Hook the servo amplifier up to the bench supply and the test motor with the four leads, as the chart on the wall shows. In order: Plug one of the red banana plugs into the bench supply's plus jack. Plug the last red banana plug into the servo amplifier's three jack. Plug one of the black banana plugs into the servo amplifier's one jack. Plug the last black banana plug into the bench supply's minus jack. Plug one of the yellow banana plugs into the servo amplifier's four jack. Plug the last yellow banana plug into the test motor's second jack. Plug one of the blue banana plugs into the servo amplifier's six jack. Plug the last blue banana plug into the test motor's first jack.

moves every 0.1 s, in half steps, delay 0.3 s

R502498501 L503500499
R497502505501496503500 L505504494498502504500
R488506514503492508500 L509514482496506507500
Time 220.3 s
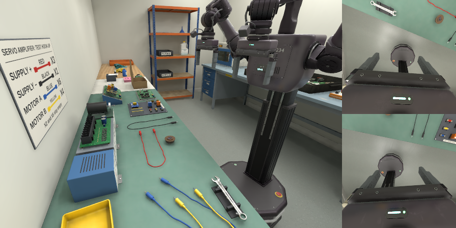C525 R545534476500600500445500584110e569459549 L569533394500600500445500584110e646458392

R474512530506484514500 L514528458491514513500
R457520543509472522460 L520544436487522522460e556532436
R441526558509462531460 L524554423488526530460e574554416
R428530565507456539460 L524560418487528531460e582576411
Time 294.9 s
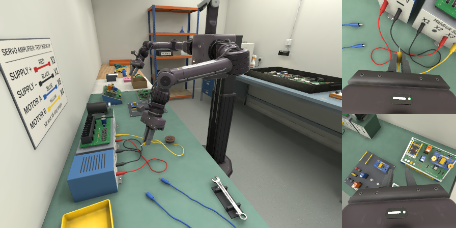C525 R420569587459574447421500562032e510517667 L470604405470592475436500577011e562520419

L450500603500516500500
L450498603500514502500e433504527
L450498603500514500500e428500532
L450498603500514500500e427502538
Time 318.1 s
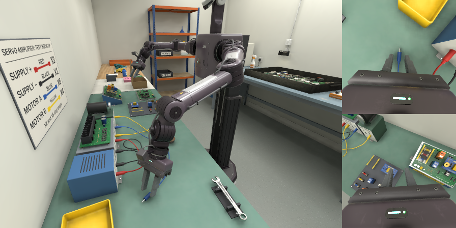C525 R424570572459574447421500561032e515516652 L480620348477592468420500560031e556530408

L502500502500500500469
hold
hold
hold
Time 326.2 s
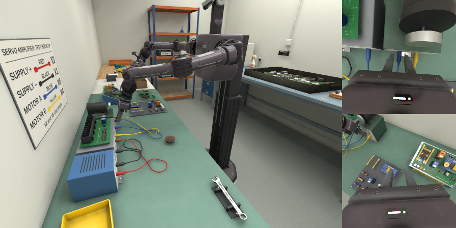C525 R424570572459574447421500561032e515517652 L421611468462592488469500595028e514529447

L547442472499512506500
L562440448496518510500
L569444431498524512500
L572444423498528514500e600472399
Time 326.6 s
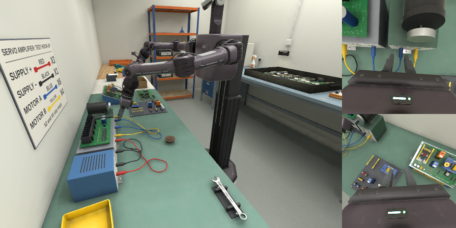C525 R424570572459574447421500561032e515517652 L427602465459591489474500597028e519526436

L574446421498528514500
L574446425500528514500
L572444425502528514500
L572444423502528513500
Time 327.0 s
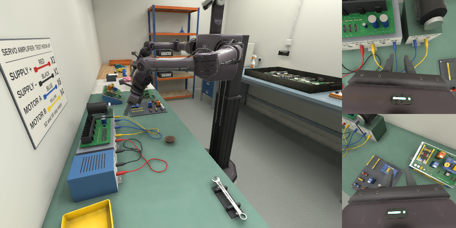C525 R424570572459574447421500561032e515517652 L442590449449586496493500600028e542520414

L574446423502528513500
L571446427502528514500
L568450433502526513500
L552462448503520509500
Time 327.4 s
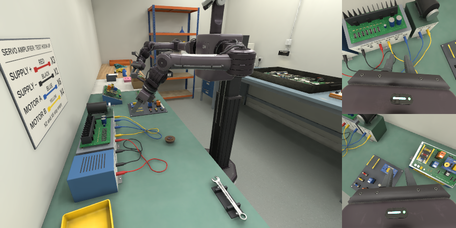C525 R424570572459574447421500561032e515517652 L458578432440580509515500599028e571518403

L534474467503512507500
L517488483501506504500
hold
hold
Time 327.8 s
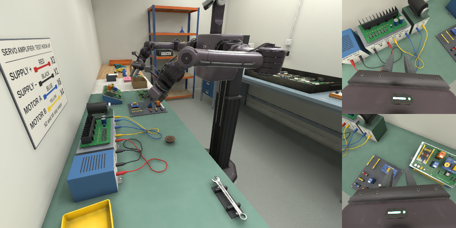C525 R424569572459574447421500561032e514517652 L470569421436575520530500595028e589517403

hold
hold
hold
hold
L502498498
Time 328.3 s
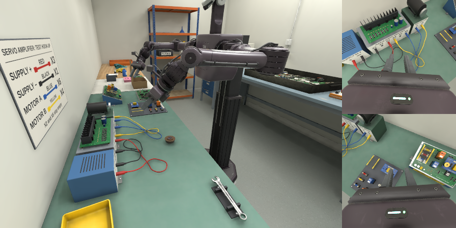C525 R424570572459574447421500561032e514517652 L470569420436574521531500595028e590516403

hold
hold
hold
hold
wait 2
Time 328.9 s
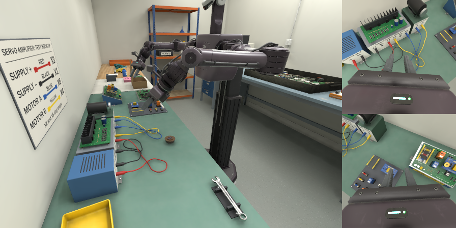C525 R424570572459574447421500561032e514517652 L470569420436574521531500595028e590516403

hold
hold
hold
hold
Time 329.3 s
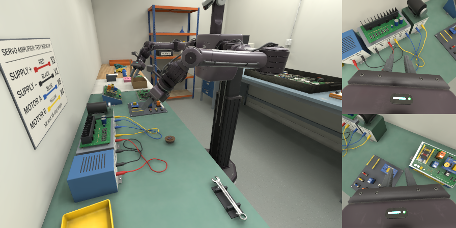C525 R424570572459574447421500561032e514517652 L470569420436574521531500595028e590516403

hold
hold
hold
hold
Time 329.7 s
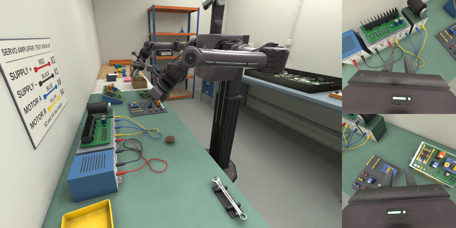C525 R424570572459574447421500561032e514517652 L470569420436574521531500595028e590516403

done
